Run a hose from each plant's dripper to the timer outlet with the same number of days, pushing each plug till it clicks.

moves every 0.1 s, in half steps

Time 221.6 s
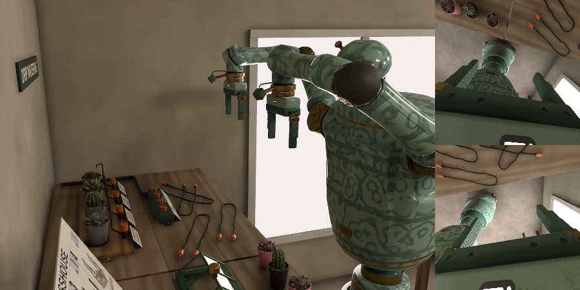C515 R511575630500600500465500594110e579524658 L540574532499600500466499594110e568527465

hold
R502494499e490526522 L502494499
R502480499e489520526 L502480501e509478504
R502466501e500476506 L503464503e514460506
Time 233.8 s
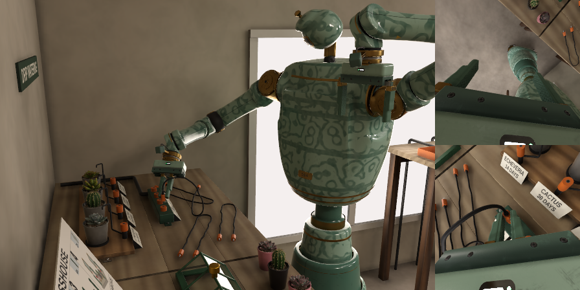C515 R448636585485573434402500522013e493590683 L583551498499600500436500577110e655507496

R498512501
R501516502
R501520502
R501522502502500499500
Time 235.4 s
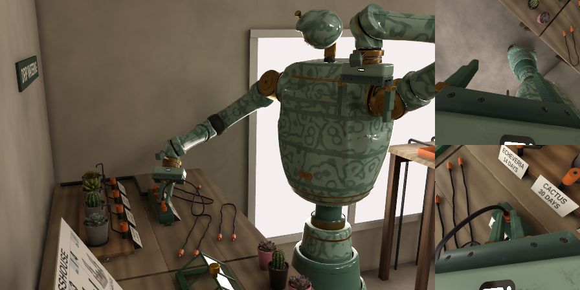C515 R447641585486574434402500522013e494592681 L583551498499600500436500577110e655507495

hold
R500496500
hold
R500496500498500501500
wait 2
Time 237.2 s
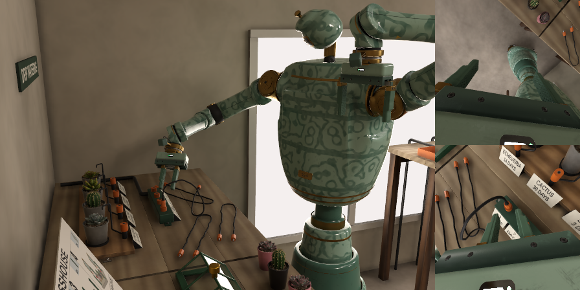C515 R450629594486578438402500521032e493581691 L583551498499600500436500577110e655507496

R525476566540498495500
R529492571546498493500
R532504574550496492500
R531510576552496493500
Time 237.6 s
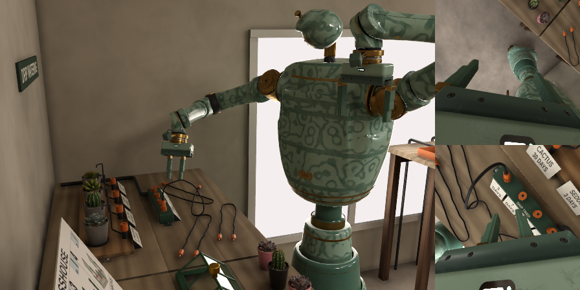C515 R456627609492594466402498519032e490571694 L583551498499600500436500577110e655507495

R531514578554496493500
R533516578554496493500
R533518576552496493500
R530520575552496493500
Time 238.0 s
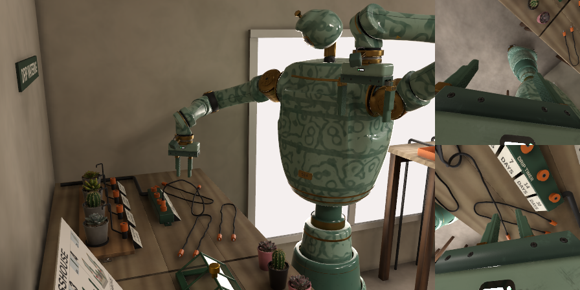C515 R464631626498600504401497515032e488570692 L583551498499600500436500577110e655507496

R529522573554496493500
R529524573554498493500
R527526571554496493500
R523530566552496493500
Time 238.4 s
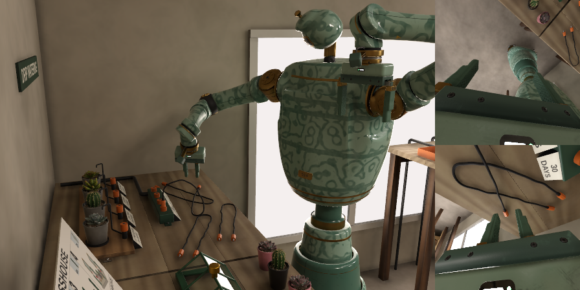C515 R470636642503591542401498512032e486572687 L583551498499600500436500577110e655507496

R521534558548496494500
R516534549540496495500
R513530538530498495500
R509522522520500498500e492504479
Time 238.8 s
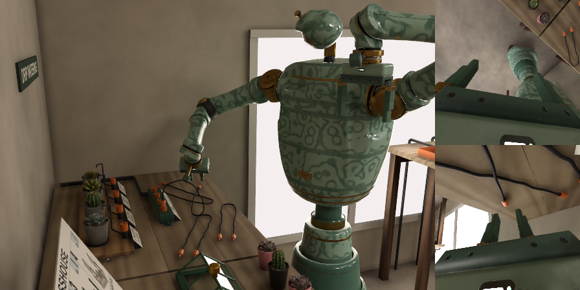C515 R474643653506574567400500509032e485576681 L583551498499600500436500577110e655507496

R503514512510500499500e492494486
R501506504e498498494
R501502502
hold
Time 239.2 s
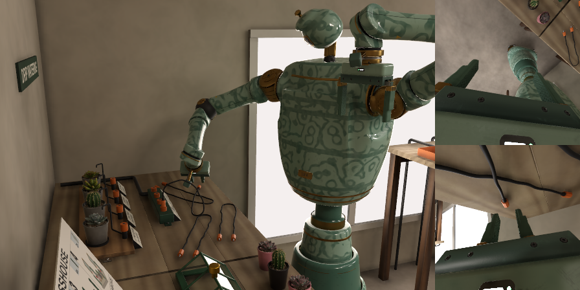C515 R475645654507571570400500509032e484576679 L583551498499600500436500577110e655507495

hold
R501504504500500500497
R503510510500500500494
R503520516
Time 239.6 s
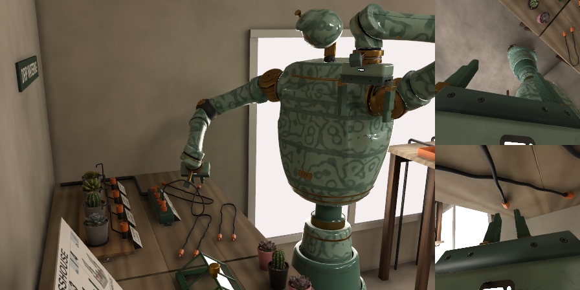C515 R475646655507571570400500509026e484576680 L583551498499600500436500577110e655507495

R503528518
R503528516
R503526512
R502518508
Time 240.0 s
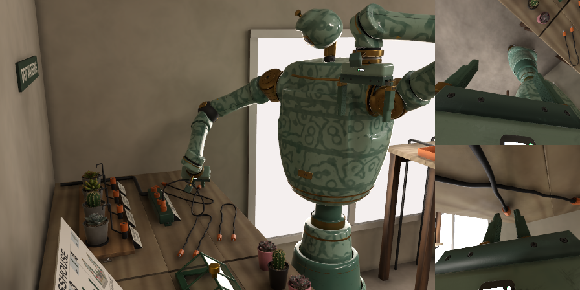C515 R476653658507571570400500509026e486579681 L583551498499600500436500577110e655507495

R501510504
R501504502
hold
hold
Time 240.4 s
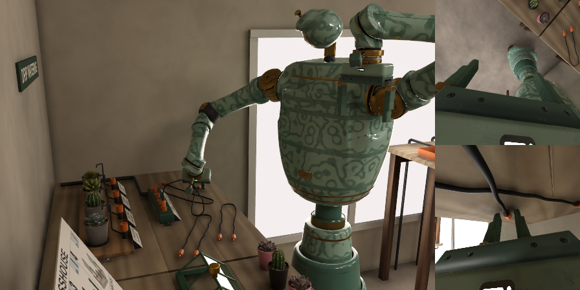C515 R476654659507571570400500509026e487580682 L583551498499600500436500577110e655507495

R500498500500500500474
hold
hold
hold
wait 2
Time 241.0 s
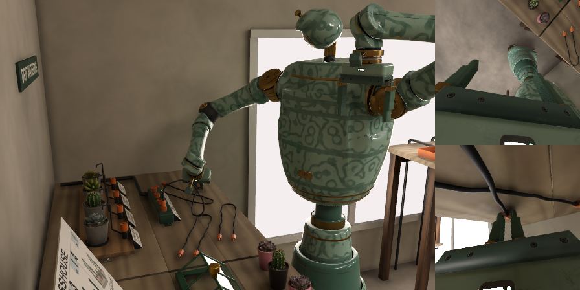C515 R476654659507571570400500509013e487580682 L583551498499600500436500577110e655507495

R498490499496500501500
R492478494493502504500
R480462487485506506500
R469448480474510510500
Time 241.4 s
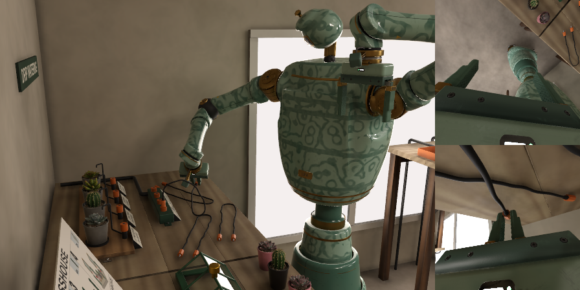C515 R472648657506577564401497512013e486576684 L583551498499600500436500577110e655507495

R454444470465514514500
R439444462458516519500
R429450456454516520500
R424458453452516520500
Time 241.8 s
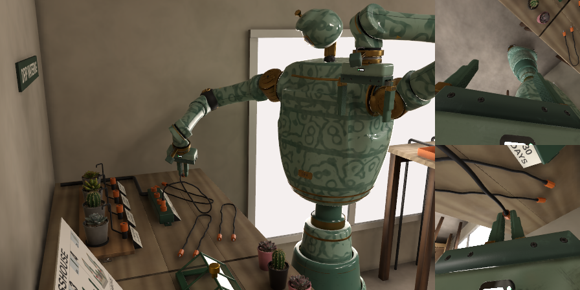C515 R458636648499593536404489526013e487567691 L583551498499600500436500577110e655507495

R419464451452516520500
R414468448450516521500
R412472447450516521500
R412476447452516520500
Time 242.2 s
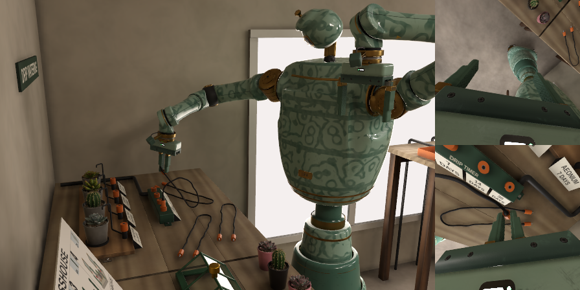C515 R439629637486599501410487542013e488563694 L583551498499600500436500577110e655507495

R410480447452516522500
R409484445450518523500
R409488445450518521500
R410494447452516520500
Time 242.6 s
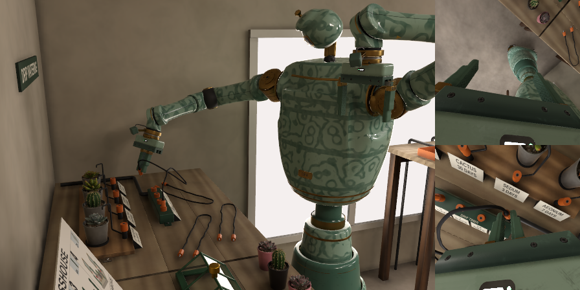C515 R419625626469590469419492558013e488566693 L583551498499600500436500577110e655507495

R413504450454516520500
R420514455458516519500
R435522463467512516500
R452528472478508511500
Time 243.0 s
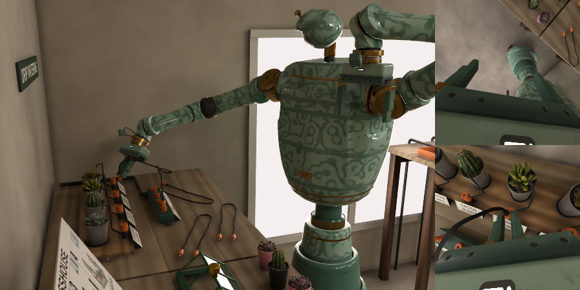C515 R402628617455574450425499566013e486575686 L583551498499600500436500577110e655507495

R472526483487504506500
R489518491
R499512498500502500500
hold
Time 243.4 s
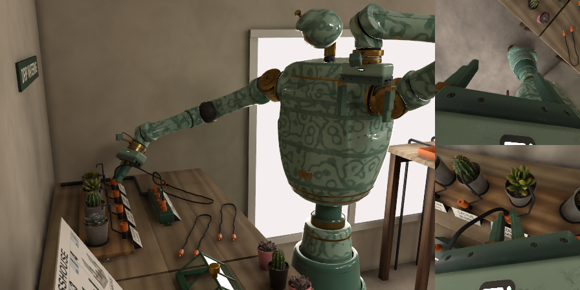C515 R400631616453571448426500568013e486579681 L583551498499600500436500577110e655507495

hold
hold
hold
hold
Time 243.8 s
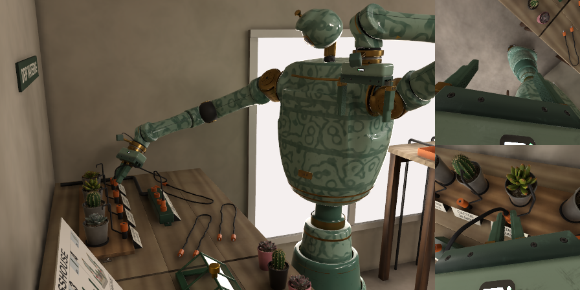C515 R400632615453571448426500568013e486579681 L583551498499600500436500577110e655507495

R500498500
hold
hold
R500502500
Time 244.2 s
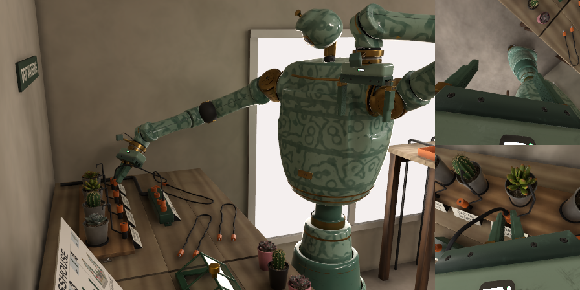C515 R400632615453571448426500568013e486579681 L583551498499600500436500577110e655507495

R500504500
R500508500
R500514500
R500518500
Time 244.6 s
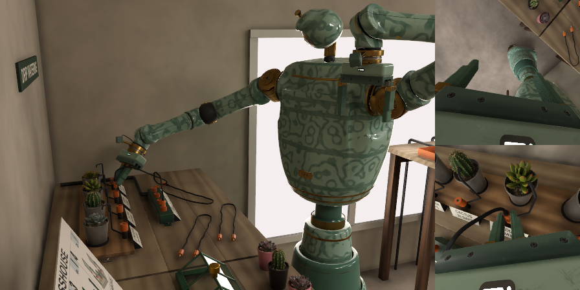C515 R399634615453571448426500568013e486580680 L583551498499600500436500577110e655507495

R502522499
R502524501503500497500
R505532503
R505536503507500494500
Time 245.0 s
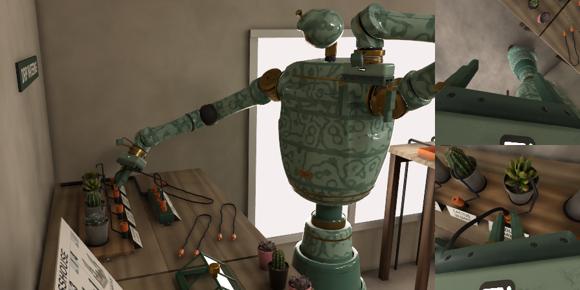C515 R399636615452571448427500568013e486581679 L584551498499600500436499577110e655507495

R505540503
R505540503
hold
R505532503507498494500
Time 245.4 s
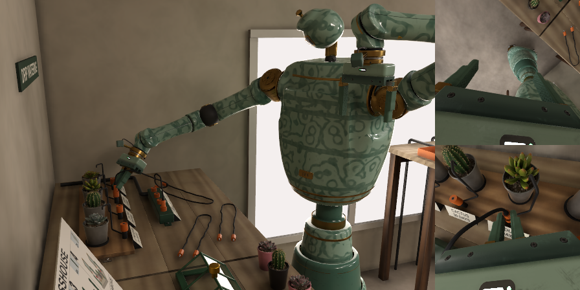C515 R399637615452571449427500568013e486582678 L584551498499600500436499577110e655507495

hold
hold
R504522501505498494500
R502514499503498497500
R502506499502500499500
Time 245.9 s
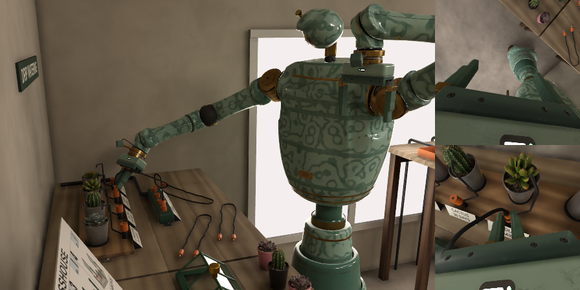C515 R399637615453571448426500568013e486582679 L584551498499600500436500577110e655507495

R499498498500500500500
R499496498
hold
hold
R500496500498500501519
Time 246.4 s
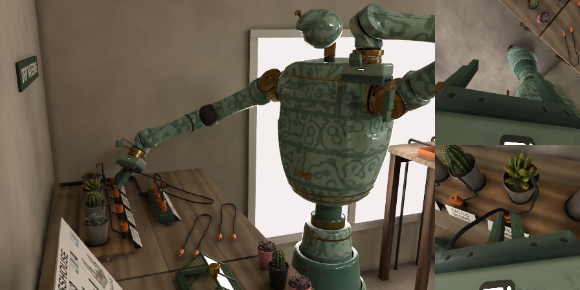C515 R399637615453572448426500568013e486582679 L583551498499600500436500577110e655507495

hold
hold
R502500499
R502498501
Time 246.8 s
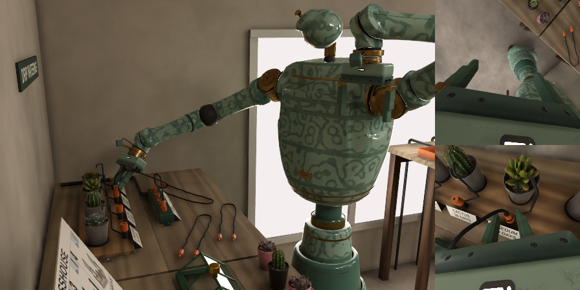C515 R399637615453571448426501568032e486582679 L583551498499600500436500577110e655507495

R506494505
R512480513
R519464522
R523452529504496501500
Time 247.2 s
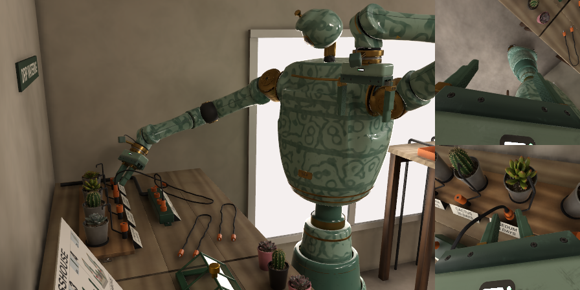C515 R402633618453571448427501568032e487578684 L583551498499600500436500577110e655507495

R528446531513492500500
R532454532521486500500
R534468532529478498500
R534484532535472498500
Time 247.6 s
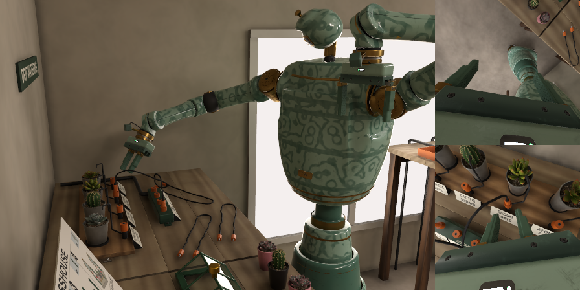C515 R409623624458578454420491559032e489569693 L583551498499600500436500577110e655507495

R537496533539470499500
R537504535544470500500
R537510533544470500500
R535514534543468498500
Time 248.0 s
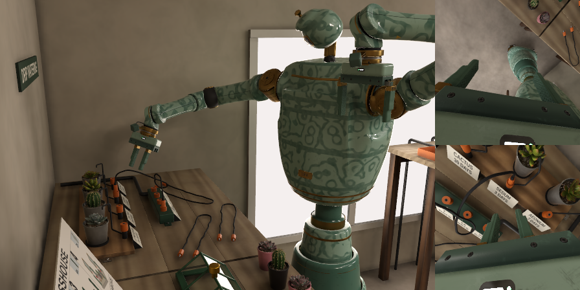C515 R417624631466590472409477535032e489565694 L583551498499600500436500577110e655507495

R535516536543468498500
R535516534544470500500
R533518534544470500500
R530518533541470498500
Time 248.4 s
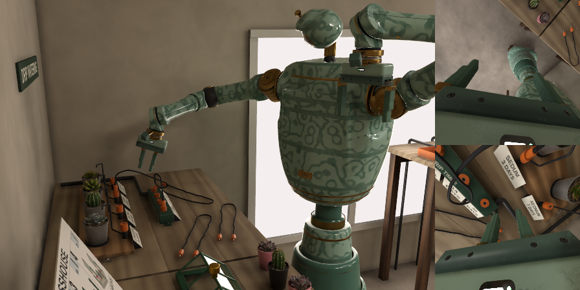C515 R424628639471596496404471504032e488565694 L583551498499600500436500577110e655507495

R528520533541470498500
R528522533544470500500
R527524534544470500500
R522524531542470500500
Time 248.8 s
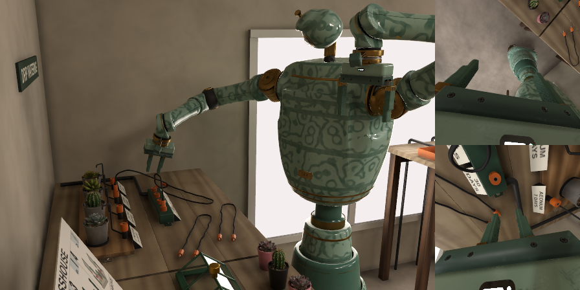C515 R431633646470593520407476473032e488567693 L583551498499600500436500577110e655507495

R519526530542470500500
R517530528542470500500
R514532525541470498500
R509532522537474500500
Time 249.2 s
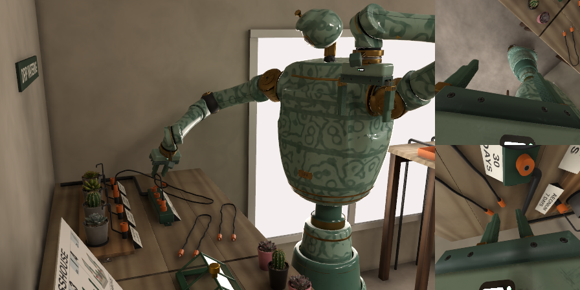C515 R434639652464584540416490446032e488571690 L583551498499600500436500577110e655507495

R503530518529480500500
R501524512519486501500
R502516508511492501500
R502510506
